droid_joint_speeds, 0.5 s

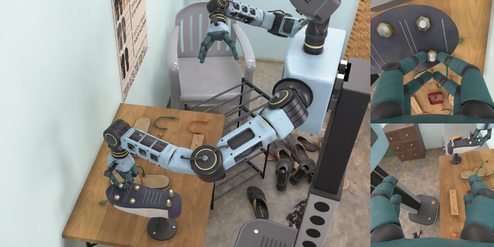R joints 48 51 -34 108 -55 88 -135, 389 -101 418, -30 80 -51, 95 24 -19, 112, tips 19 -66 131, 19 66 131, -19 66 131, -19 -66 131. L joints 52 47 -46 66 -119 92 6, 552 400 181, 1 0 -100, 100 -5 1, 14, tips 18 15 131, 19 -15 131, -19 -8 128, -19 8 128. Torso joints 866. Base. Camera -13 1266 1341, 27 -70 -66, -93 -37 0

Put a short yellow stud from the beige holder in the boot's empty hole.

[0.00, 0.00, 0.00, 0.00, 0.00, 0.00, 0.00, 0.00, 0.000, 0.000, 0.000, 0.000, 0.000, 0.000, 0.000, 0.000, 0.000, 0.000, 0.000, 0.000, 0.00, 0.00, 0.00, 0.00, 0.00, 0.00, 0.00, 0.84, 0.000, 0.015, 0.002, 0.000, -0.020, 0.005, 0.000, -0.009, 0.002, 0.000, 0.009, 0.002, 0.000, 0.000, 0.000, 0.000]
